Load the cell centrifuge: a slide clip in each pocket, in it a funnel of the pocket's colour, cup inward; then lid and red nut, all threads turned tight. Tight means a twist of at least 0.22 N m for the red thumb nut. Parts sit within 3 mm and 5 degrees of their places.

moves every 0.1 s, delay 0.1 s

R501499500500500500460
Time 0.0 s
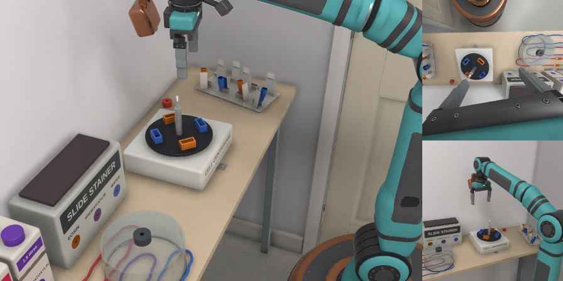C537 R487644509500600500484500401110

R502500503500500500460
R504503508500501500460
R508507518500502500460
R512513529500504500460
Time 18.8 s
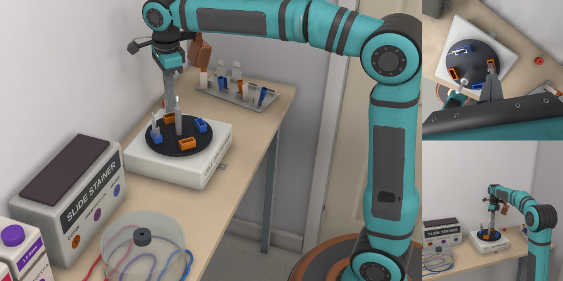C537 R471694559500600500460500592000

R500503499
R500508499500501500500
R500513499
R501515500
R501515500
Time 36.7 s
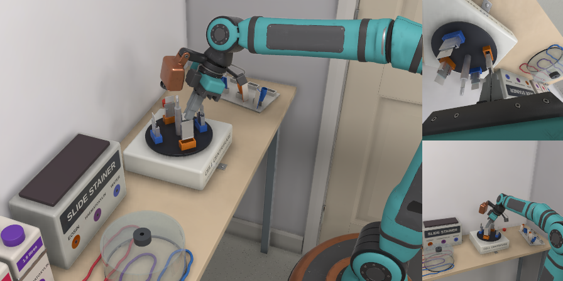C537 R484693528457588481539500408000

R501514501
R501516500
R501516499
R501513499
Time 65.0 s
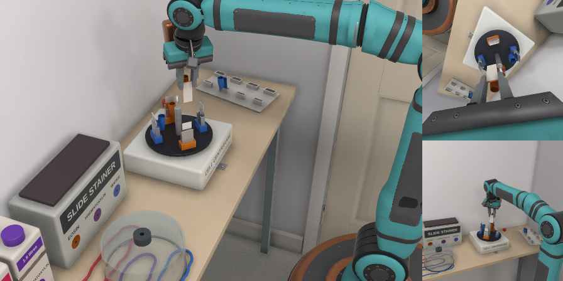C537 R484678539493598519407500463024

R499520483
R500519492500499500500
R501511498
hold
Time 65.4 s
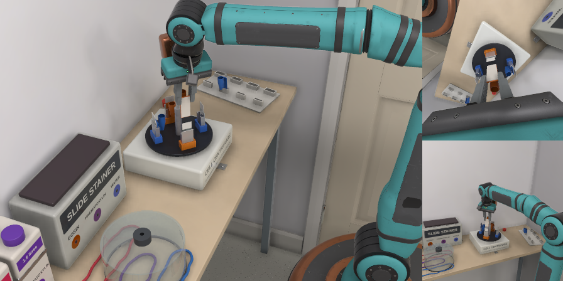C537 R483683531492598519408500461024

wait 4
R501499500
R501499501
hold
hold
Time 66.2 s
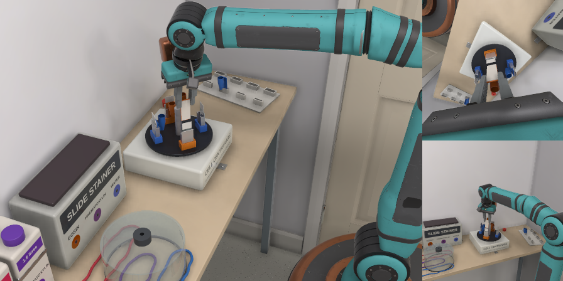C537 R483684531492598519408500460024

hold
R501504499
R501510499
R502518498
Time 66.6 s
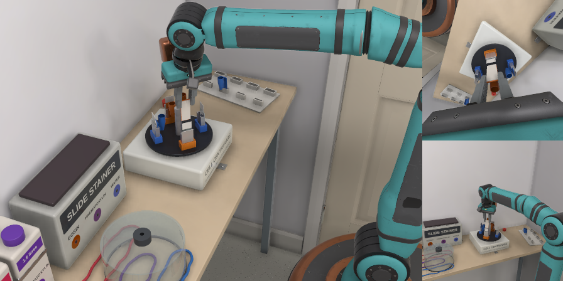C537 R483685531492598519408500460024

R502521498
R502521498
R502518498
R501515499
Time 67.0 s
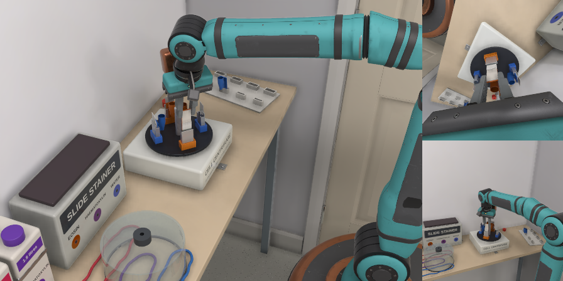C537 R483694530492598519408500460024

R501512499
R501511500
R501510500
R501508500
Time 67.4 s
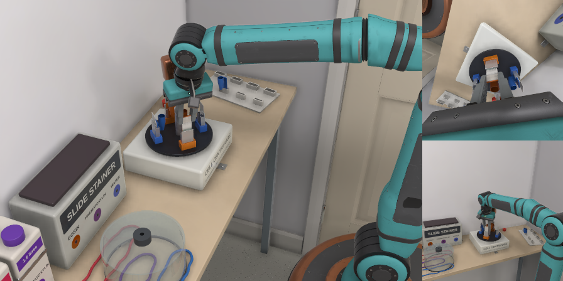C537 R483697530491598519408499460024

hold
hold
R501504500
R501501500500500499510
R501500500
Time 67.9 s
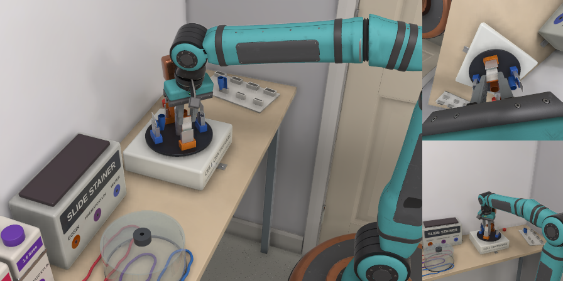C537 R483697530491598519408499460033

hold
hold
R501499500
R501494500
R501488499
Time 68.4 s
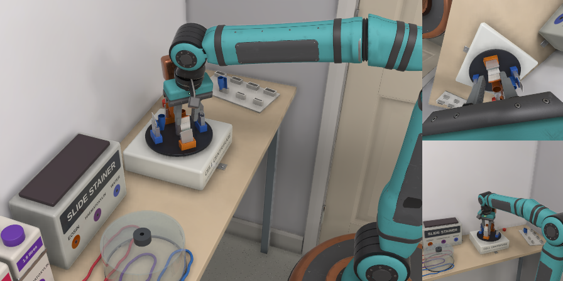C537 R483696530492598519408500460034

R501481499499500499500
R501478500496500499500
R500484502491500496500
R499491505486500495500
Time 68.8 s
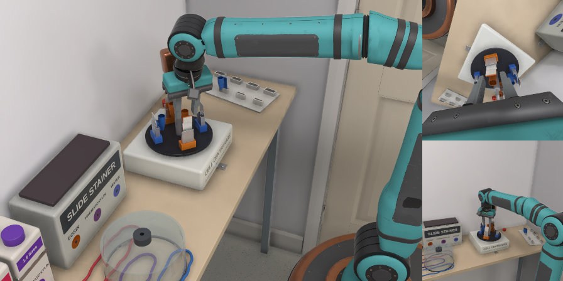C537 R483691530493598516408500460034

R498497506486500494500
R499498504489500496500
R500498502494500497500
hold
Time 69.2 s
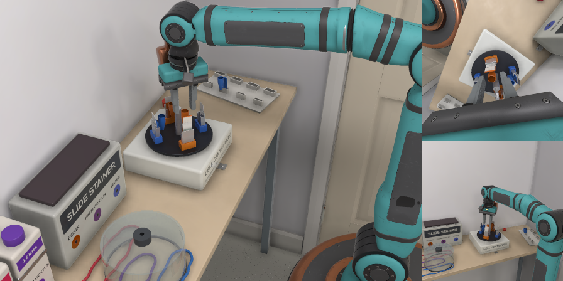C537 R482690532499600501408500460034

hold
R501499499500500500466
hold
hold
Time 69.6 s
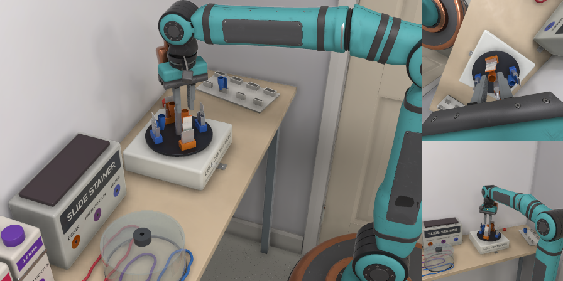C537 R482690532500600500408500460001

hold
R501500500
R501503500
R501508500
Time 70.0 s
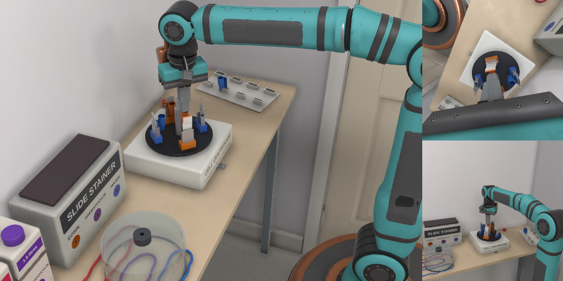C537 R483690532500600500408500460000

R501513499
R501516499
R501517499
R501519499
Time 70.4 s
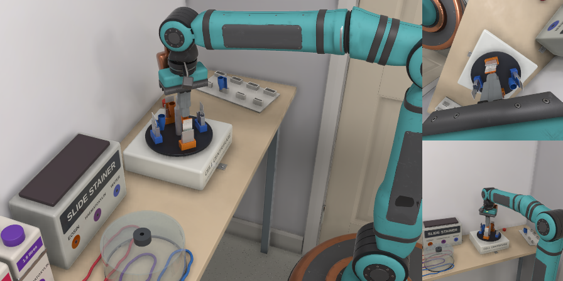C537 R483694532500600500408500460000

R501519499
R501519499
R502517499
R502516499
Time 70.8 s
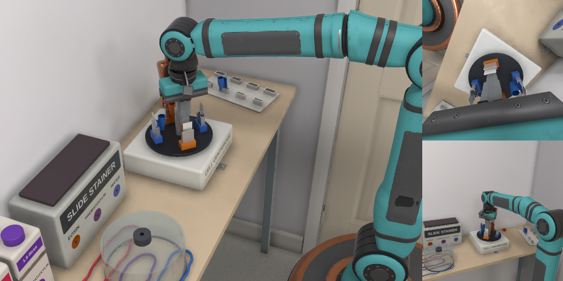C537 R482699532499600500408499460000

R502517499
hold
hold
R503517499
